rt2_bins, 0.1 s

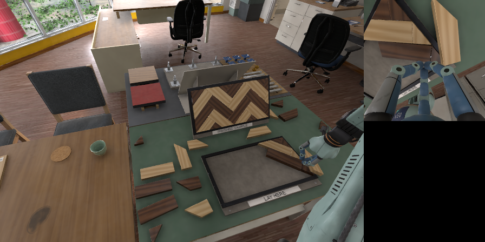R 272 -423 82, 10 5 -99, -95 -30 -11, 3, tips 0 -10 147, 7 4 147, -9 5 147. Base. Camera 49 188 722, 66 -19 -72, -27 -96 0

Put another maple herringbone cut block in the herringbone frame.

0 127 120 128 133 125 142 156 128 118 128 137 134 128 122 132 128 128 128 128
